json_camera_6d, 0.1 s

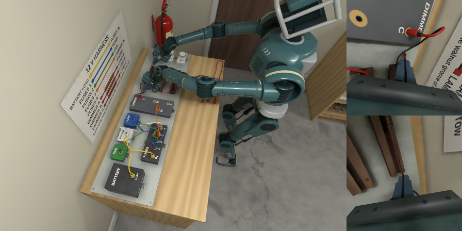R -127 -363 1362, -55 34 76, -80 -46 -38, 3. L -176 -172 1239, -56 33 76, -80 -45 -40, 3. Base. Camera 1019, 1 -53 -85
{"right": {"position": [-0.127, -0.363, 1.362], "rotation": [-0.215, 0.821, -0.529, -0.805, -0.456, -0.380], "gripper": 0.003}, "left": {"position": [-0.176, -0.172, 1.239], "rotation": [-0.216, 0.829, -0.516, -0.798, -0.454, -0.395], "gripper": 0.003}, "base": [0.000, 0.000, 0.000]}

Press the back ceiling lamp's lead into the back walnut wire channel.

{"right": {"position": [-0.125, -0.365, 1.370], "rotation": [-0.216, 0.821, -0.529, -0.805, -0.456, -0.380], "gripper": 0.000}, "left": {"position": [-0.175, -0.172, 1.246], "rotation": [-0.216, 0.829, -0.517, -0.798, -0.454, -0.395], "gripper": 0.000}, "base": [0.000, 0.000, 0.000]}
